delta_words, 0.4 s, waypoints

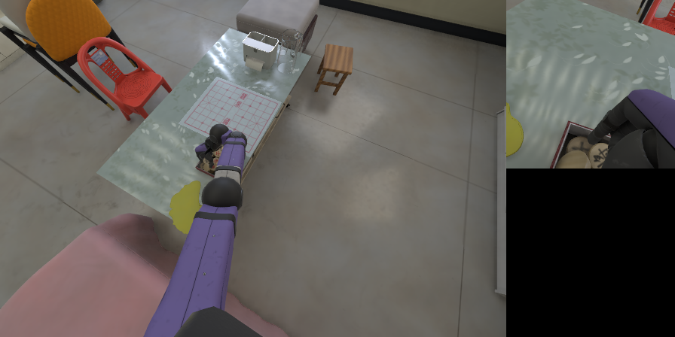R -228 749 320, -1 92 -39, -81 22 55, 26, tips 16 16 121, 15 79 123, 6 36 87, -9 31 78, -18 32 70. Base. Camera 815, 0 93 36, 100 0 0

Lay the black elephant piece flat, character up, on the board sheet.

R down 24 near 8 tipaway 0 open 1t500500500i500500500m500500500r500500500l501500500
